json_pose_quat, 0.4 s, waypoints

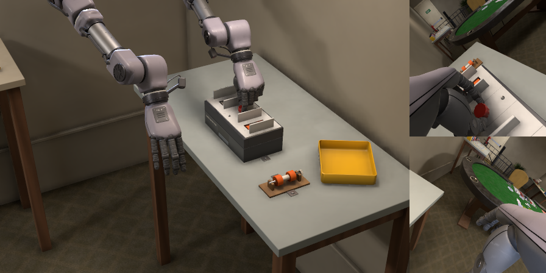R 621 43 166, 0 0 -100, 100 0 0, 96, tips 15 -12 123, 26 105 124, 5 106 125, -16 106 122, -40 102 103. L 376 344 103, -1 -1 -100, -100 2 1, 10, tips 13 -29 124, 22 -63 125, 5 -45 62, -12 -42 56, -28 -40 51. Base. Camera 1946 -331 1124, -79 28 -55, 35 94 -2
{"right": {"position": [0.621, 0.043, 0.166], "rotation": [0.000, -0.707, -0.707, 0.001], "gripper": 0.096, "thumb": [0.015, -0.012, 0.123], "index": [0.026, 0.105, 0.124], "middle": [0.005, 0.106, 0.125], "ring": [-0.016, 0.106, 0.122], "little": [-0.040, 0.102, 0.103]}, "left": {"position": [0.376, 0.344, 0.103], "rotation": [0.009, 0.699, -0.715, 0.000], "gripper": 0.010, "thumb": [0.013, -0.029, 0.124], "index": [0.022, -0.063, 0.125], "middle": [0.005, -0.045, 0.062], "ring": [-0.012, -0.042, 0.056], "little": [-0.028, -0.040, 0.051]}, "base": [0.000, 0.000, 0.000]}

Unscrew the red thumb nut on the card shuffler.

{"right": {"position": [0.621, 0.044, 0.167]}, "left": {"position": [0.374, 0.345, 0.104], "rotation": [0.001, 0.921, -0.390, 0.000], "gripper": 0.000, "thumb": [0.018, -0.044, 0.120], "index": [0.020, -0.047, 0.119], "middle": [0.005, -0.046, 0.063], "little": [-0.027, -0.039, 0.051]}}
